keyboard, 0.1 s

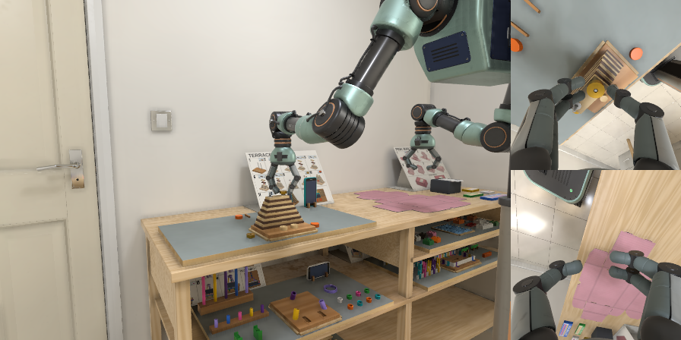R 684 135 1228, 0 100 0, -76 0 64, 35, tips 0 -26 130, 12 26 131, -12 25 131. L 95 174 1030, 1 100 0, 91 -1 -40, 31, tips 0 25 146, 12 -24 147, -12 -23 147. Base. Camera 326, 0 10 99, 100 2 0

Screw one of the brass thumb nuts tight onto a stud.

L> q12
